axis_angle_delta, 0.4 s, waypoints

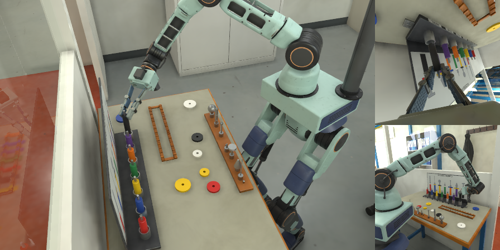R 560 -325 137, 78 46 -42, -50 86 1, 20. Base. Camera 891 630 946, -39 -63 -67, -83 56 -4

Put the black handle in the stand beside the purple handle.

position: 0.1 -0.1 -2.4; rotation: -0.60 0.80 -0.02 0.5; gripper: 0.0
base: 0.0 0.0 0.0
